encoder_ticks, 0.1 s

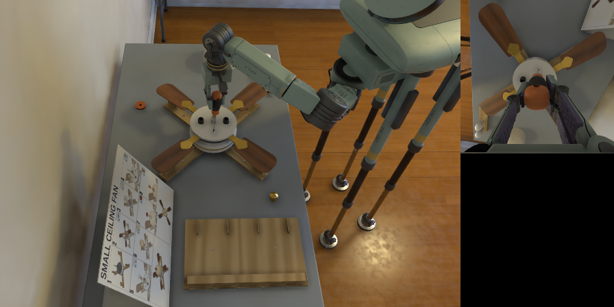R joints -44 120 73 91 59 104 -138, 691 -78 1050, 0 0 -100, 99 -12 0, 31. Torso joints 586. Base. Camera 1072 824 2042, -27 -54 -79, -92 39 5
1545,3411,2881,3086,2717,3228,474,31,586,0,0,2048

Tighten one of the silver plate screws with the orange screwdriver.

1552,3391,2868,3087,2734,3243,589,25,586,0,0,2048
